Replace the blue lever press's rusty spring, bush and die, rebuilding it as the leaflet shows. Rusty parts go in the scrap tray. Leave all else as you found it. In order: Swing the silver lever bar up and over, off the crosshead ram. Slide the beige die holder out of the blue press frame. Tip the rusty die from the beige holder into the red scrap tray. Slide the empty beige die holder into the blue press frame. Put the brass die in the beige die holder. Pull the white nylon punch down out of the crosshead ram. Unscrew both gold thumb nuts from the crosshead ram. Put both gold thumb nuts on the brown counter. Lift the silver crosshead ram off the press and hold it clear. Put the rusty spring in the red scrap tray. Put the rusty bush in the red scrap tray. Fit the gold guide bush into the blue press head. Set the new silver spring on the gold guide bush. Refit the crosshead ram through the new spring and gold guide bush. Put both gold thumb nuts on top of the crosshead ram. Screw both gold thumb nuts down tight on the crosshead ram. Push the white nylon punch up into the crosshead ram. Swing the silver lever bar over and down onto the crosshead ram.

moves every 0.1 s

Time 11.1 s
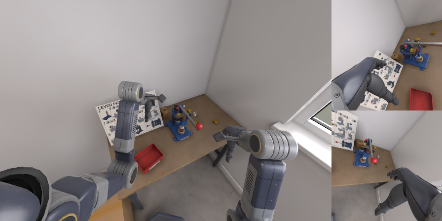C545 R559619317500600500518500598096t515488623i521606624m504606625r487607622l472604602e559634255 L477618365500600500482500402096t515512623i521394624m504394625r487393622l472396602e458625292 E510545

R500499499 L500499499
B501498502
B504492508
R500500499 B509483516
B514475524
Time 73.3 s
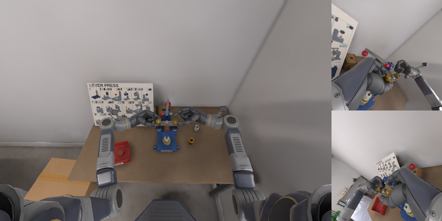C549 R513625346406512468468500595023t515520624i515573625m506544574r490540566l479539559e567633260 L487631345594513467467500406010t515470624i515435625m507456573r490460565l479461558e447634262 E500549

Lm500500497r500500497l501500497
L498499500t505459479i508541478m500500497r500500497l500500498
Lt505460480m500500497r500500497l500500498
Lm500500497r500500497l500500498
hold
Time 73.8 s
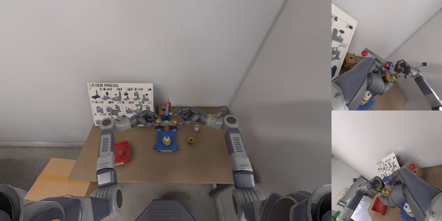C549 R513625346406512468468500595023t515520624i515573625m506544574r490540566l479539559e567633261 L487631345593513467467500406008t515468624i516435625m507456568r490460560l479461554e447634262 E500549

Lm500500497r500499497l500499498
L497499500500499500500
L496499500500494500500m500500497
L494499499500489499500m500499498r500499499l500499499
L494499499500487499500
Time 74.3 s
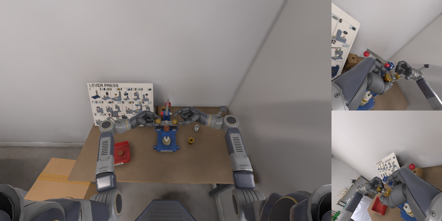C549 R513625346406512468468500595023t515520624i515573625m506544574r490540566l479539559e567633261 L487631345596512474474500403007t515468624i516435625m507456564r490459557l478460552e447635258 E500549

L494499499500488500500
L494499500500491500500t505462480m500500499r499499499l500499499
hold
Li508542477r499498499
hold
L493499501
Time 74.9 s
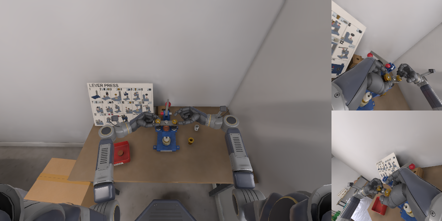C549 R512625346406512468468500595023t515520624i515573625m506544574r490540566l479539559e567633261 L487631345598512484484499401007t515467623i515435625m507455562r490457556l478458551e447636251 E500549

L491499501501493500500
L490499500501488500500
L490500499500485500500
L490500499500486499500
L490500500500490499500t506464481i508542477
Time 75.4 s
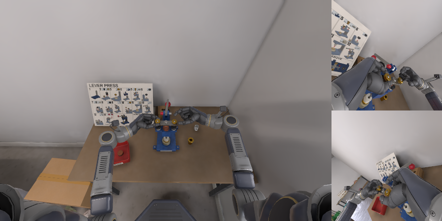C549 R512625346406512468468500595023t515520624i515573625m506544574r490540566l479539559e566633261 L487631344599513498498500400006t515466623i515434626m507455562r489457556l478458551e446637242 E500549

hold
hold
hold
L490499500500492500500
L489499499500486500500
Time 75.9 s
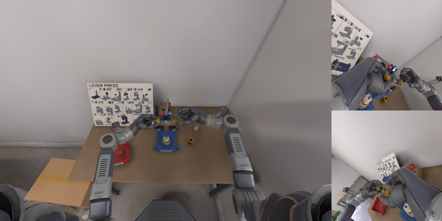C549 R512625346406512468468500595023t515520624i515573625m506544574r490540566l479539559e566633261 L487631344599513505505500400007t515466623i516433626m507455562r489457556l478458551e445637239 E500549

L489499498500484500500
L489499498501485500500
L489499498501490499500
hold
hold
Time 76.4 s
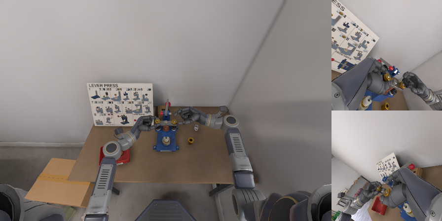C549 R512625346406512468468500595023t515520624i515573625m506544574r490540566l479539559e566633260 L487631344597512521521500402007t515466623i516433626m507455562r489457556l478458551e443636230 E500549

L489499498500492500500t506465482i508543476
L490499497500487500500
L490499496500485500500
L490499496500485500500
L490499496
